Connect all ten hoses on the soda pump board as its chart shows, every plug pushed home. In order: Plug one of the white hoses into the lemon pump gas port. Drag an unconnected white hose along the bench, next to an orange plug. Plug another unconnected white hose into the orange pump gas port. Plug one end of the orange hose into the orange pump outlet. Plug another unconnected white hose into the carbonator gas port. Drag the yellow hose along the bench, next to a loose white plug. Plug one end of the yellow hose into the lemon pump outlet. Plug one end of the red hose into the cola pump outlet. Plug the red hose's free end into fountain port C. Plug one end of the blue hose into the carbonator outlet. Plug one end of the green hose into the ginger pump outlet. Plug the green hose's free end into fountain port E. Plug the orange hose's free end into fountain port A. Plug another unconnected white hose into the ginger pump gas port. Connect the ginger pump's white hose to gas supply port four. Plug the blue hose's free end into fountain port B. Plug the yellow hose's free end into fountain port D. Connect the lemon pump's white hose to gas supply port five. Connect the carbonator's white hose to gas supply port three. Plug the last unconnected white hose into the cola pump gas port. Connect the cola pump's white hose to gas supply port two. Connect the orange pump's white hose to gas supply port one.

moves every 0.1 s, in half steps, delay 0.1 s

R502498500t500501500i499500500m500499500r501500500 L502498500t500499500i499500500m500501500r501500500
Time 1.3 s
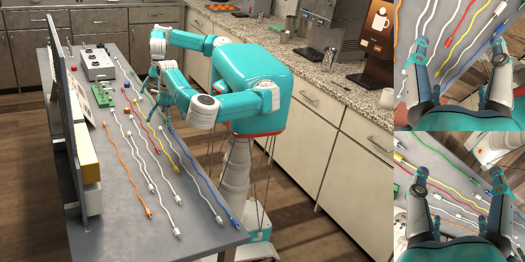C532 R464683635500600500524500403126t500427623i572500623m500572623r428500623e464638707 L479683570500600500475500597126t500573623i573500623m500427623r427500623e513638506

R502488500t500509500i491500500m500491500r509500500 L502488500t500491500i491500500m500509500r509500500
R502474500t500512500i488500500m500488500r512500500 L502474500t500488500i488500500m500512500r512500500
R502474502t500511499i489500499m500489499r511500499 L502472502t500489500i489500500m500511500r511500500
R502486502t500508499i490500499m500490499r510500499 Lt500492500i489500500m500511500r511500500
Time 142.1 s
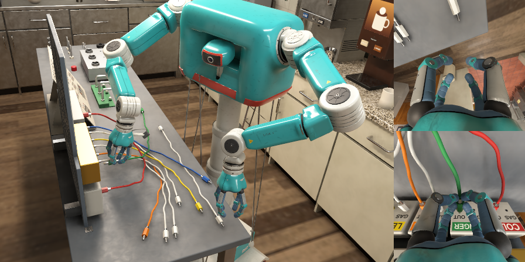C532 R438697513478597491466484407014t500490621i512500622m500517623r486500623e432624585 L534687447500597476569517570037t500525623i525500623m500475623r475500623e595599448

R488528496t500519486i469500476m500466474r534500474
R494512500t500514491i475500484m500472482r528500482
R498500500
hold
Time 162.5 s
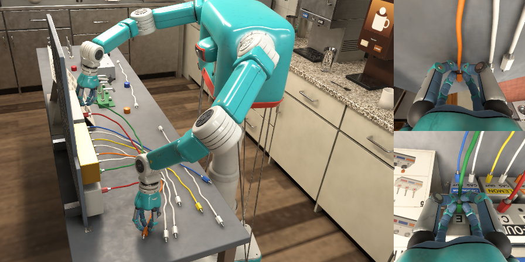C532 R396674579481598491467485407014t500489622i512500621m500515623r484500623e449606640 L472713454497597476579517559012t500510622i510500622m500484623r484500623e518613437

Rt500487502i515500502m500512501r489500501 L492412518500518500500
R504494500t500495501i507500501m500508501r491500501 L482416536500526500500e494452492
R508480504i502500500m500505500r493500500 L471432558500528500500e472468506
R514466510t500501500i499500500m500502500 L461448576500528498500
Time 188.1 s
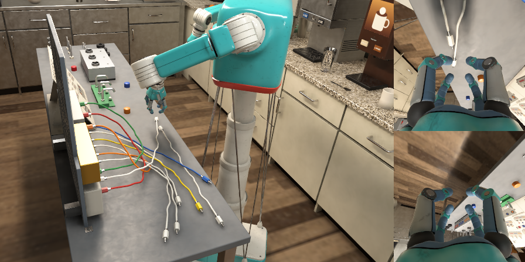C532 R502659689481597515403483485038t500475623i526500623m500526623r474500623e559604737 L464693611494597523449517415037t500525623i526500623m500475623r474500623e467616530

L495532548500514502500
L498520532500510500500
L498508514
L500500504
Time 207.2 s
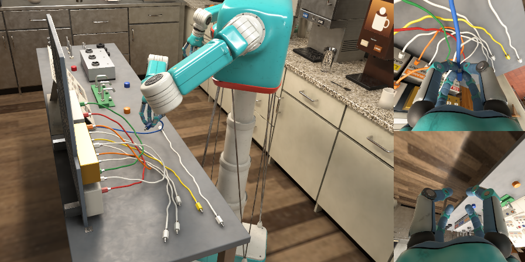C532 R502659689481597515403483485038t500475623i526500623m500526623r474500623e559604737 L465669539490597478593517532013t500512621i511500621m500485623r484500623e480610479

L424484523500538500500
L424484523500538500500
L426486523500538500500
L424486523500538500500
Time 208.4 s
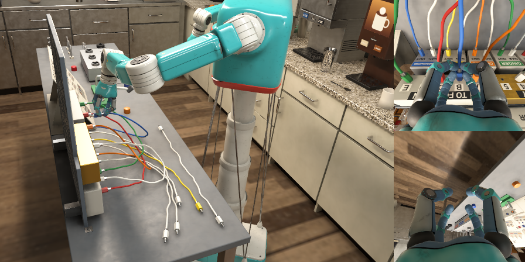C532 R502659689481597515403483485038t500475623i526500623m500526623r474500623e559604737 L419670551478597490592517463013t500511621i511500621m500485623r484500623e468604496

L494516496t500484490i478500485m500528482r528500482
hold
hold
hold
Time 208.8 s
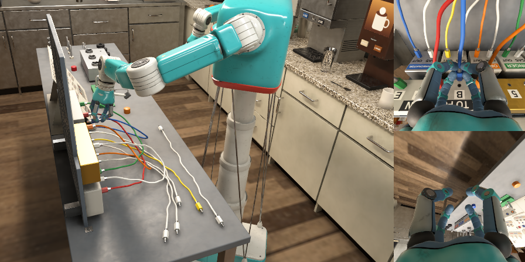C532 R502659689481597515403483485038t500475623i526500623m500526623r474500623e559604737 L417674550478597490591517463013t500511622i511500621m500485623r484500623e469607497

L502496498
hold
L498492498500502500500
L492490496
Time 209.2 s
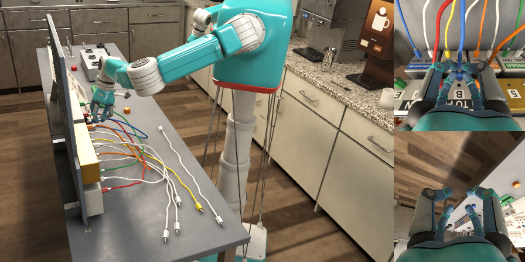C532 R502659689481597515403483485038t500475623i526500623m500526623r474500623e559604737 L417674550478597490591517463013t500511622i511500621m500485623r484500623e469607497

L490490494
L490496494
L492498496
L492498496
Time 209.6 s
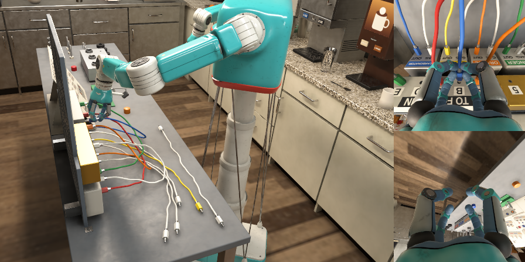C532 R502659689481597515403483485038t500475623i526500623m500526623r474500623e559604737 L415673549477597490591517462013t500511622i511500621m500485623r484500623e468606497

L492496496
L494496496
L492496494
L492496494500500500500t500481488i475500481m500531478r531500478
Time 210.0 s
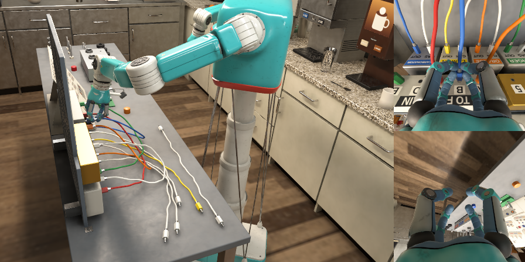C532 R502659689481597515403483485038t500475623i526500623m500526623r474500623e559604737 L413673549478597490591517462013t500512622i511500621m500485623r484500623e468606497

L492496494t500479486i472500478m500534475r534500475
Lt500477483i470500474m500536470r537500471
hold
hold
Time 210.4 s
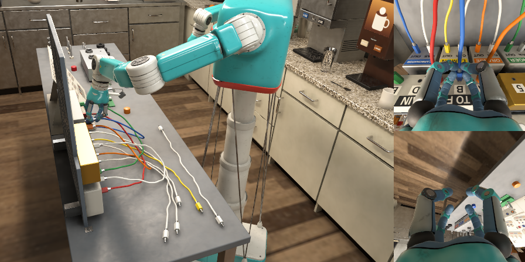C532 R503659689481597515403483485038t500475623i526500623m500526623r474500623e559604737 L412673548478597490591516462013t500511621i510500621m500485623r484500623e468606498

L490496492
L486496490
L482496488
L482496486
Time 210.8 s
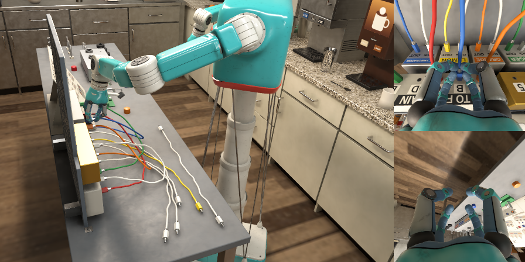C532 R503659689481597515403483485038t500475623i526500623m500526623r474500623e559604737 L411673548478597491591516462013t500511621i510500621m500485623r484500623e468606498

L480494488
hold
hold
L482496488
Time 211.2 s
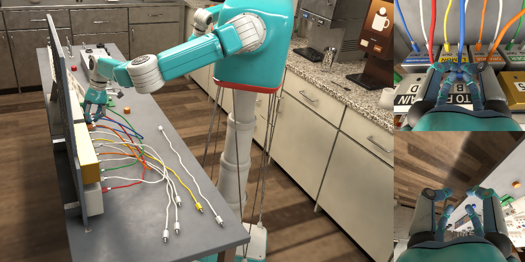C532 R503659689481597515403483485038t500475623i526500623m500526623r474500623e559604737 L411673548479597491591516462013t500511621i510500621m500485623r484500623e467606498

hold
hold
L482496486
L482496484
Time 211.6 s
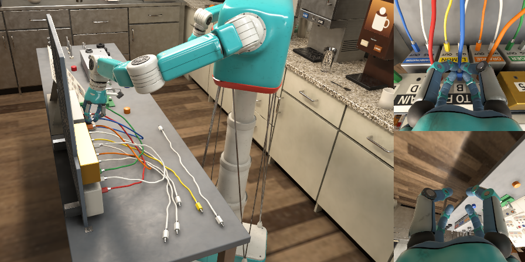C532 R503659689481597515403483485038t500475623i526500623m500526623r474500623e559604737 L411673548479597491591516462013t500511621i510500621m500485623r484500623e467606498

L482494486
L482492488
L486494492
L486496494
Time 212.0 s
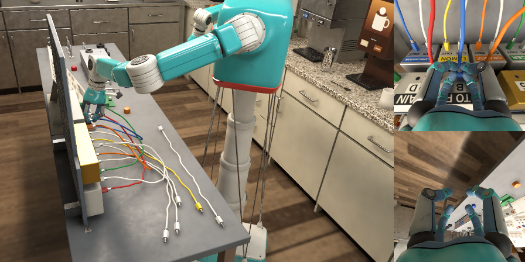C532 R503659689481597515403483485038t500475623i526500623m500526623r474500623e559604737 L410673547479597491591516462013t500511621i510500621m500485623r484500623e467605498

L486498492
L488498490
L488496488
L490494488
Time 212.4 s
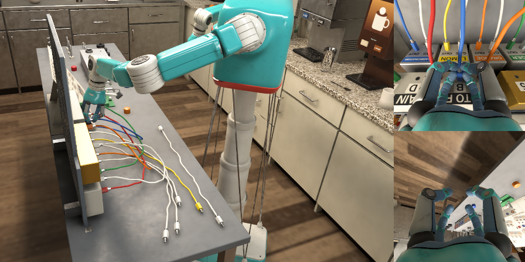C532 R503659689481597515403483485038t500475623i526500623m500526623r474500623e559604737 L410673547479597491591516462013t500511621i510500621m500485623r484500623e467606499

L488492488
L488492490
hold
L488494490
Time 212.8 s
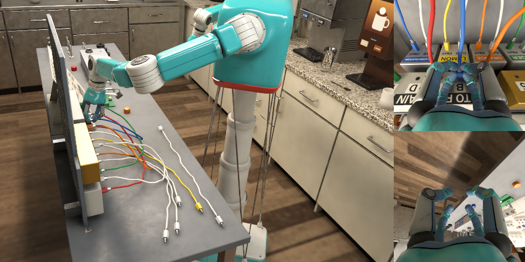C532 R503659689481597515403483485038t500475623i526500623m500526623r474500623e559604737 L410673547479597491591516462013t500511621i510500621m500485623r484500623e467606498

hold
hold
L494494494t500480486i473500478m500533474r533500474
L500494496t500493494i488500491m500518488r519500488
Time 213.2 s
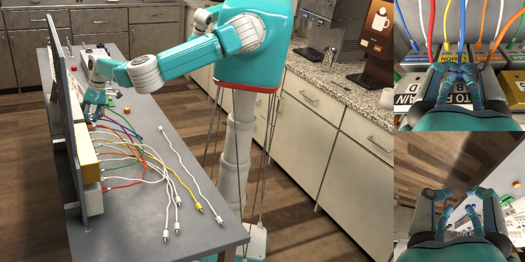C532 R503659689481597515403483485038t500475623i526500623m500526623r474500623e559604737 L410673547479597491591516462013t500511621i510500621m500485623r484500623e467606499

L502494496t500508500i507500500m500498498r499500498
Lt500513502i515500502m500490500r491500500
L502494498t500514503i516500503m500489501r490500501
L504494500t500509502i512500502m500489501r491500501
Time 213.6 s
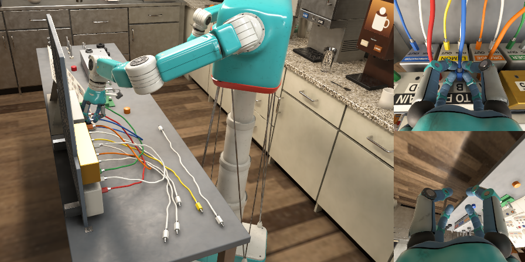C532 R502659689481597515403483485038t500475623i526500623m500526623r474500623e559604737 L410673547478597490591517462022t500518621i516500621m500482622r482500622e468606498

L508480504t500503501i504500501m500496501
L518464506r498500500
L538450506500496500500t500499500i499500500m500501500r501500500
L560446497500490500500
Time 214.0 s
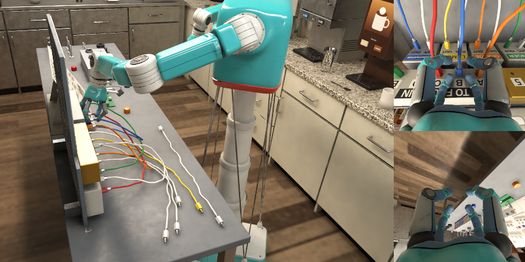C532 R502659689481597515403483485038t500475623i526500623m500526623r474500623e559604737 L412669548478597490591517462039t500526624i526500623m500473623r473500623e468604496

L578466475500478500500
L587492453500468500500m500501500
L591506441500464500500e539496436
L593508439500462500500
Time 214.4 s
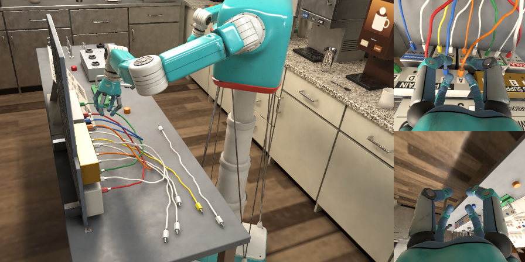C532 R502659689481597515403483485038t500475623i526500623m500526623r474500623e559604737 L427663543479597487596517476038t500525623i526500623m500474623r475500623e472602486

L593508439500462498500
L591506441500462498500
L591506441500462500500
L593510439500462500500
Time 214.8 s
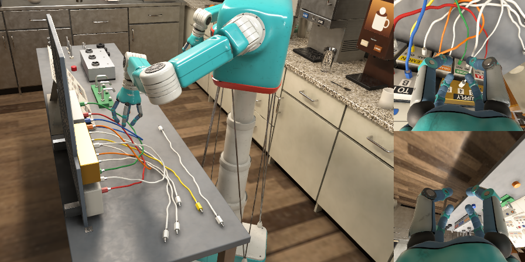C532 R502659689481597515403483485038t500475623i526500623m500526623r474500623e559604737 L447665529484597482598517504037t500525623i526500623m500475623r475500623e482600472

L591516441500462500500
L589522443500462500500
L585532443500462500500
L583540445500462500500
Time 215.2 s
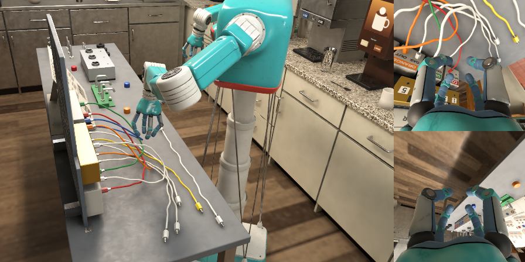C532 R502659689481597515403483485038t500475623i526500623m500526623r474500623e559604737 L467669516489597478593518532037t500525623i526500623m500475623r475500623e495598461

L581546447500464498500
L579552447500464498500e550494475
L577556449498464500500e544496479
L577558449498462500500
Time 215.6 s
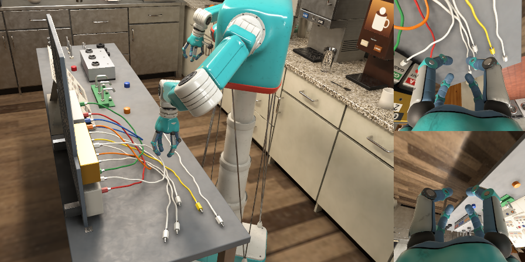C532 R502659689481597515403483485038t500475623i526500623m500526623r474500623e559604737 L485679504496597477581517557037t500525623i526500623m500475623r475500623e507597454

L577556449500462500500
L577556449500464502500
L571552453500466502500
L564546459500470500500
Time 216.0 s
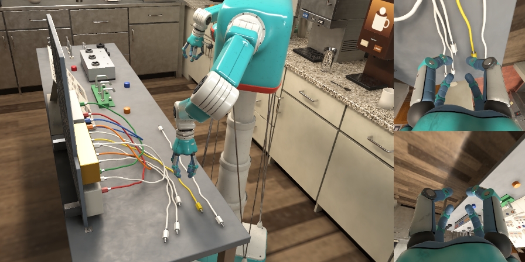C532 R502659689481597515403483485038t500475623i526500623m500526623r474500623e559604737 L501693493503597476561517577037t500525623i526500623m500475623r475500623e517597450

L548534467500478500500
L532522478500486500500
L516510490500492500500
hold
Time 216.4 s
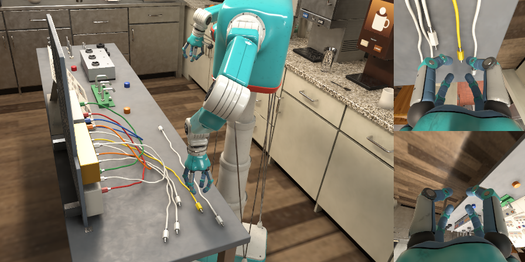C532 R502659689481597515403483485038t500475623i526500623m500526623r474500623e559604737 L512701486507597477547517587037t500525623i526500623m500475623r475500623e523597449

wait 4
L500498500
hold
hold
L500514500500498500500
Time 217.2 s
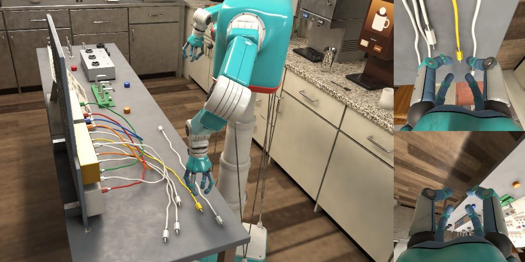C532 R502659689481597515403483485038t500475623i526500623m500526623r474500623e559604737 L512701485507597477546517587037t500525623i526500623m500475623r475500623e524598449

L500530500500494500500
L500542500500490500500
L498548500500490500500
L498544500500494500500
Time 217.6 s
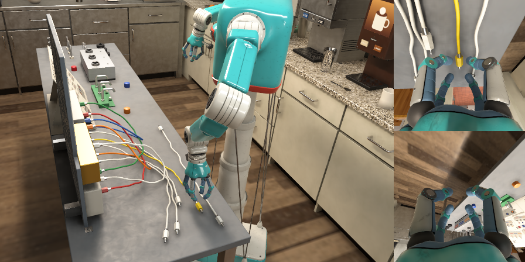C532 R502659689481597515403483485038t500475623i526500623m500526623r474500623e559604737 L512709486508597478541517589037t500525623i526500623m500475623r475500623e524603450

L500534500e496528510
L502526500
L500520500
hold
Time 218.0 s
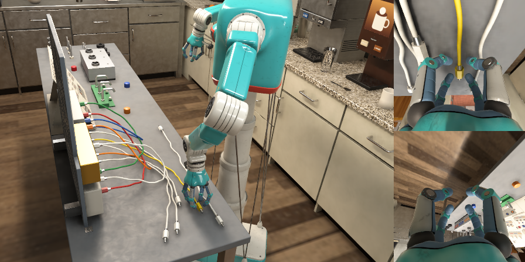C532 R502659689481597515403483485038t500475623i526500623m500526623r474500623e559604737 L512716486509597478540517590036t500524623i525500623m500475623r475500623e524610452

L500508498t500497501i497500501m500505500r504500500
Lt500497501i497500501r505500500
L500506496t500497501i497500501m500506500r505500500
L502506496498498500500t500497501i497500501m500506500r505500500
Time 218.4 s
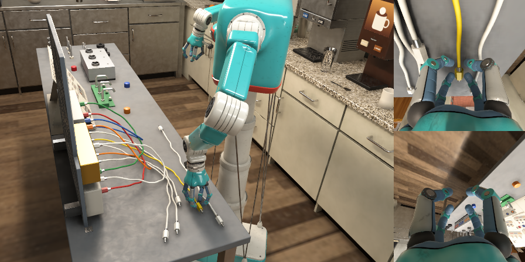C532 R503659689481597515403483485038t500475623i526500623m500526623r474500623e559604737 L512716486509597478540516590028t500520622i521500622m500478623r478500623e524610452

Lt500497501i497500501m500506500r505500500
L502504494t500497501i497500501m500506500r505500500
Lt500497501i497500501m500502500r501500500
Lt500497501i496500501
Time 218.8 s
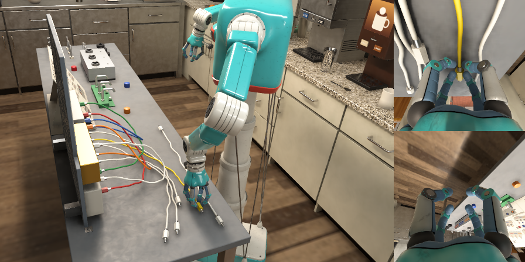C532 R503659689481597515403483485038t500475623i526500623m500526623r474500623e559604737 L512717486509597478539517591018t500515623i516500623m500483624r482500624e524610453

Lt500501500i496500500m500500499
Li495500500
Lt500496498i494500497m500509496r508500497
Lt500485493i480500488m500524487r523500488
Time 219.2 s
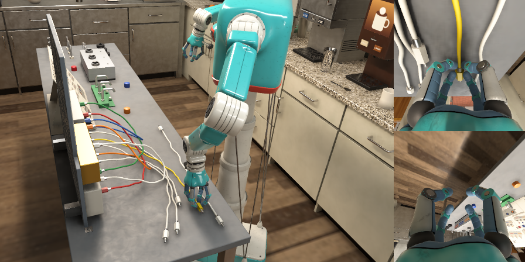C532 R502659689481597515403483485038t500475623i526500623m500526623r474500623e559604737 L512717486509597478539517590018t500514622i512500623m500483624r481500624e524610453

Lt500477485i470500476m500534475r534500476
Lt500475482i467500471m500536470r536500471
Lm500536471
Li468500473
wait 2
L500484498
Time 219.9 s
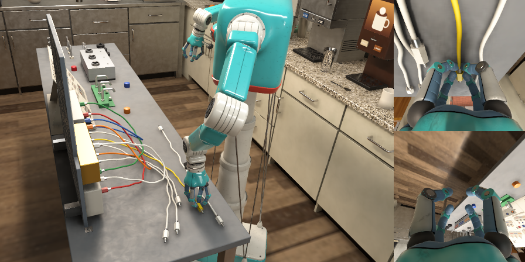C532 R502659689481597515403483485038t500475623i526500623m500526623r474500623e559604737 L512717486509597478539517590012t500511621i510500621m500485623r483500623e524611453

L500462498500502500500
L500438500500506500500t500482489i474500481m500530479r530500480
L498420502500512500500t500484490i477500484m500528482r527500483
L486410512500522500500
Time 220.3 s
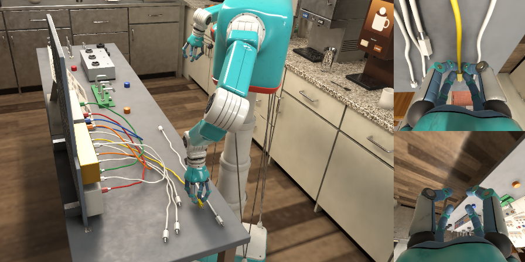C532 R502659689481597515403483485038t500475623i526500623m500526623r474500623e559604737 L512710486508597478541517590012t500511621i510500621m500485623r483500623e524605451

L472410524500530500500t500483490
L454422541500532500500
L441436553500532500500
L433444561500532498500r527500482e452510515
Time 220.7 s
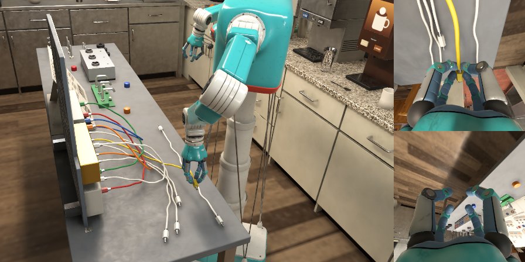C532 R502659689481597515403483485038t500475623i526500623m500526623r474500623e559604737 L506692491503597476558517580012t500511622i511500622m500485623r483500623e520594449

L431450563500532498500e446520521
L431452563500530500500e446524525
L431452563500530500500e444524529
L429454563500530500500
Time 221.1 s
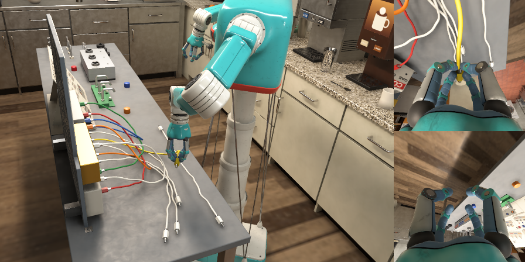C532 R502659689481597515403483485038t500475623i526500623m500526623r474500623e559604737 L491680504498597476575517564012t500511622i510500622m500485623r483500623e509598453

L429458565500530500500
L427464565502530500500
L425468567502532500500
L425476569500532500500
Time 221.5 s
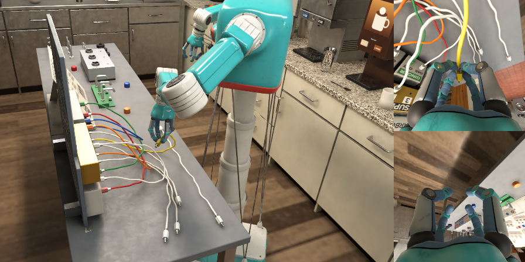C532 R502659689481597515403483485038t500475623i526500623m500526623r474500623e559604737 L475671518493597477588517545012t500511622i510500622m500485623r483500623e496603462

L425482569500530500500
L423486569500530500500
L423486569500530502500e445504563
L423488569500532502500e447498565
